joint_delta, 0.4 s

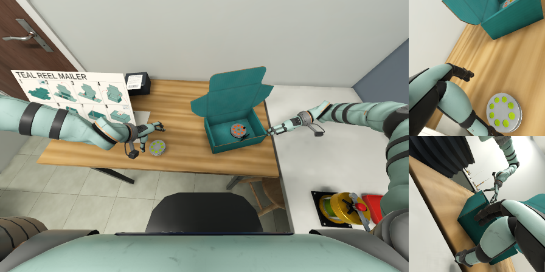R joints 72 61 -117 55 -21 98 1, 452 -324 36, 4 49 -87, -29 84 46, 61, tips 13 2 104, 18 76 105, 3 76 105. L joints 98 76 -127 133 22 -39 102, 392 208 86, 0 0 -100, -85 53 0, 81, tips 13 20 98, 17 -98 100, 4 -99 100. Torso joints 251. Base. Head 0 53. Camera 125 1 581, 50 0 -87, 0 -100 0

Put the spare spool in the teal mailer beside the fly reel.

R499498500497501498501501t500500500i500500500m500500500 L472504509489485503495500t500500501i500497498m500500500 T501 B500500500
